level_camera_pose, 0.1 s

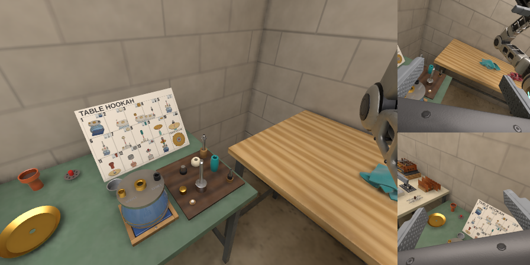R 32 -69 229, -92 17 34, 26 -40 88, 110. L -261 59 78, 73 15 67, 69 -16 -71, 110. Base. Head -23 34. Camera 571, 0 57 82, 100 0 0
R508483307408517534526460588110 L435515269573515567569484429110 B500500500 E500500

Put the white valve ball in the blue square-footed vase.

B551499489
